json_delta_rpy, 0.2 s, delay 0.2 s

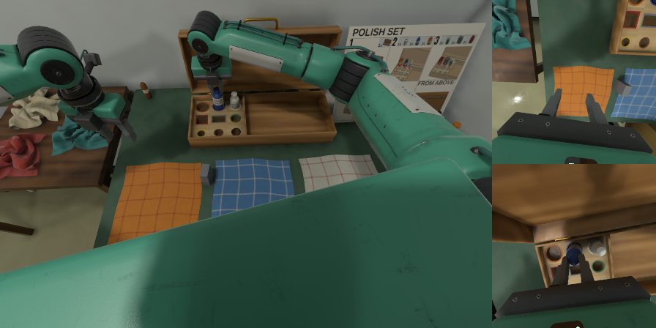R 674 -64 900, 17 -4 -98, -21 -98 0, 20. L 492 204 980, 0 1 -100, -34 -94 -1, 48. Base. Head -15 62. Camera 118 -16 1408, 45 -12 -89, -26 -97 0

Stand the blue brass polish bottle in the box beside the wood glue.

{"right": {"position": {"x": -0.1, "y": 0.1, "z": -4.9}, "grip": 0.00}}
